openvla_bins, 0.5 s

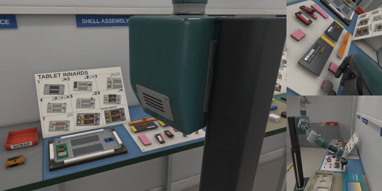R 182 88 1209, 0 94 35, -92 14 -38, 16, tips 17 25 107, 17 68 108, 6 43 74, -10 41 66, -21 39 60. Base. Camera 530, 0 -94 -35

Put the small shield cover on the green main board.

128 130 129 128 128 128 43 128 128 128 128 128 128 128 128 128 128 128 128 128 128 128 128 128 128
